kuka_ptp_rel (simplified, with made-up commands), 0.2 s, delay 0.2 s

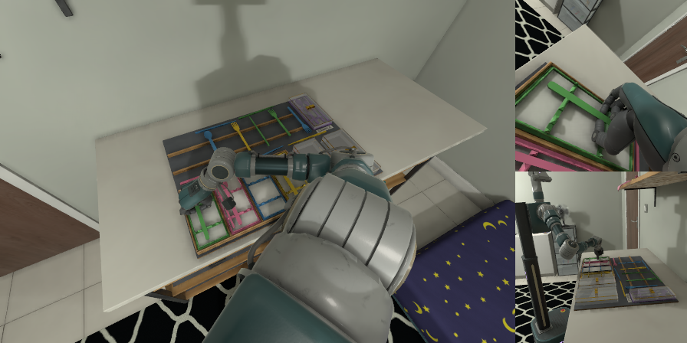R joints -2 53 -19 114 65 -52 -35, 415 -191 22, 9 0 -100, 53 84 4, 4, tips 18 33 106, 18 58 108, 6 45 64, -10 42 58, -22 41 52. Torso joints 742. Base. Head -56 55. Camera 92 -64 657, 32 -47 -82, -83 -56 0

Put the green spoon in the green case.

PTP_REL {A1 0.05, A2 0.07, A3 0.03, A4 0.06, A5 0.06, A6 -0.07, A7 0.06}
GRIP(7.4)
SET_thumb({thumb_x 0.0, thumb_y 1.3, thumb_z 0.0})
